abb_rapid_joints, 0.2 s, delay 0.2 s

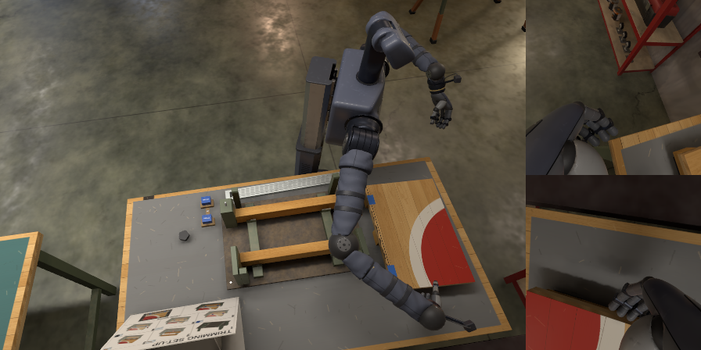R joints -6 71 10 69 102 -83 68, 423 -550 128, 20 89 -41, 15 -44 -89, 54, tips 15 13 124, 21 81 125, 4 81 125, -12 82 122, -28 84 109. L joints 25 72 -39 132 68 -52 97, 411 167 180, -11 -80 -59, -82 -26 51, 53, tips 15 -13 124, 21 -81 125, 4 -81 125, -13 -82 121, -27 -84 109. Torso joints 716. Base. Camera -34 -914 1339, -17 48 -86, 96 26 -5
T_ROB_R: MoveAbsJ [-6.4,70.5,9.5,68.8,101.6,-83.2,67.5], vmax, fine, tool0;
T_ROB_R: g_MoveTo 53.7;
T_ROB_R: Set_thumb [14.9,12.5,124.2];
T_ROB_R: Set_index [21.0,81.4,125.3];
T_ROB_R: Set_middle [3.9,81.1,125.4];
T_ROB_R: Set_ring [-12.4,82.0,121.5];
T_ROB_R: Set_little [-27.7,83.9,109.0];
T_ROB_L: MoveAbsJ [24.7,72.2,-39.5,132.1,67.7,-51.8,96.7], vmax, fine, tool0;
T_ROB_L: g_MoveTo 53.5;
T_ROB_L: Set_thumb [15.2,-12.8,124.4];
T_ROB_L: Set_index [20.6,-81.2,125.5];
T_ROB_L: Set_middle [4.1,-81.3,125.1];
T_ROB_L: Set_ring [-12.9,-81.8,121.3];
T_ROB_L: Set_little [-27.3,-84.0,109.4];
Set_torso [716.1];
Set_base [0.0,0.0,0.0];

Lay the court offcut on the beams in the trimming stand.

T_ROB_R: MoveAbsJ [28.0,60.7,-13.4,42.9,92.4,-93.6,65.8], vmax, fine, tool0;
T_ROB_R: g_MoveTo 54.2;
T_ROB_R: Set_thumb [15.0,11.8,124.2];
T_ROB_R: Set_index [20.2,81.4,125.3];
T_ROB_R: Set_middle [3.9,80.9,125.3];
T_ROB_R: Set_ring [-12.4,81.9,121.5];
T_ROB_R: Set_little [-27.8,83.9,109.0];
T_ROB_L: MoveAbsJ [26.3,62.1,-43.4,131.8,66.1,-63.2,109.2], vmax, fine, tool0;
T_ROB_L: g_MoveTo 53.9;
T_ROB_L: Set_thumb [15.3,-12.4,124.5];
T_ROB_L: Set_index [20.6,-81.4,125.5];
T_ROB_L: Set_middle [4.0,-81.4,125.1];
T_ROB_L: Set_ring [-13.0,-81.6,121.3];
T_ROB_L: Set_little [-27.3,-83.4,109.4];
